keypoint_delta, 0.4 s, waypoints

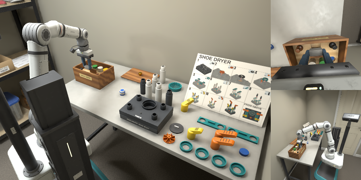R -358 612 1246, 0 100 1, -82 -1 57, 44. Base. Camera 752, -2 55 83, 100 4 0

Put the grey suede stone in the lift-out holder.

R500549501491500507509500494 B500500500
